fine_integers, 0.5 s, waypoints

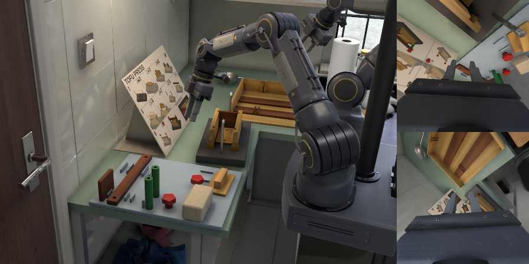R 252 -433 1114, 50 -16 -85, -68 54 -50, 29. L 527 -84 949, 18 27 -95, -70 71 7, 32. Base. Camera 2 1231 1598, 32 -84 -45, -93 -37 3
25167,-43281,111415,-12287,23981,-5378,2881,52721,-8449,94880,-10708,26470,2682,3236,0,0,0

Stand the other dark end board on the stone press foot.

25185,-43281,111408,-12285,23979,-5385,2881,60211,10022,93807,-16711,22259,4796,3236,-10,15,-2
